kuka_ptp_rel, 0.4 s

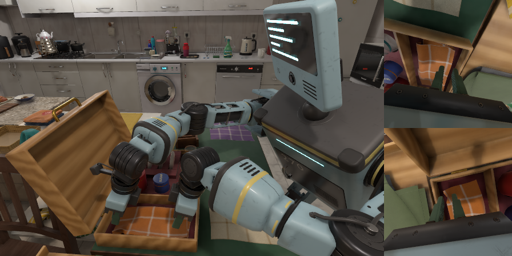R joints 132 7 -96 45 82 -86 -110, 730 -135 884, 26 -16 -95, -53 -85 0, 20. L joints 129 9 -87 82 -97 81 -139, 585 -44 882, 25 -17 -95, 54 84 -1, 20. Torso joints 289. Base. Camera 737 342 1386, -41 -79 -46, -88 47 -1

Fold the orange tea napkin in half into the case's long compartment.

R: PTP_REL {A1 3.14, A2 2.02, A3 1.08, A4 4.50, A5 1.18, A6 -3.49, A7 1.75}
R: GRIP(29.9)
L: PTP_REL {A1 2.82, A2 0.24, A3 2.11, A4 1.39, A5 2.49, A6 3.02, A7 1.07}
L: GRIP(29.8)
SET_torso({t1 4.2})
